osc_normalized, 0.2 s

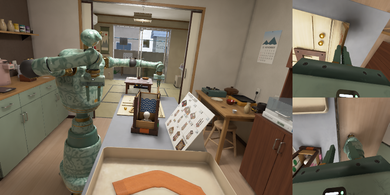R 419 -418 1120, 0 0 -100, -86 -51 0, 40. L 524 578 1001, 2 0 -100, 94 33 2, 5. Base. Camera 917 -1118 1405, -28 91 -30, 95 31 7

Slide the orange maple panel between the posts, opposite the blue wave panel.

[0.000, 0.000, 0.000, 0.000, 0.000, 0.000, 0.27, 0.004, -0.007, 0.045, 0.005, 0.001, 0.002, 1.00, 0.000, 0.000, 0.000]
